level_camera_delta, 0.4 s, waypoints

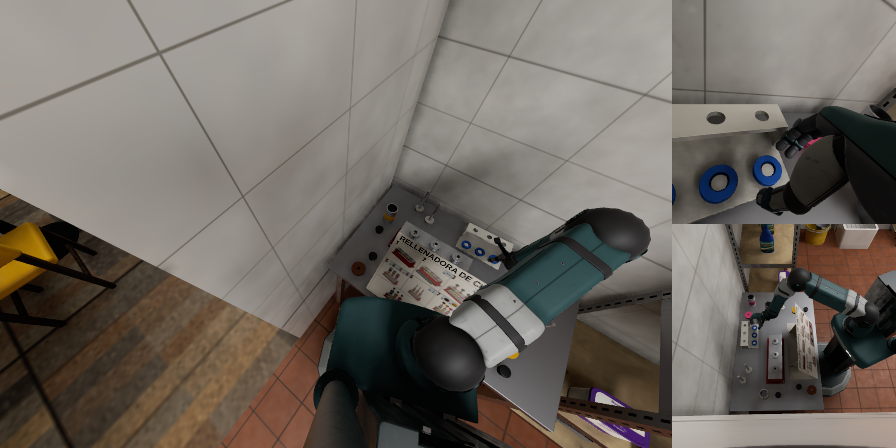R 676 878 349, -9 95 29, 98 4 17, 50, tips 15 14 124, 24 79 125, 7 80 125. Base. Camera 931, 0 86 51, 100 0 0

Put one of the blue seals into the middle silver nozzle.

R505526509500499500501t500500500i500500500m500500500 B500500500
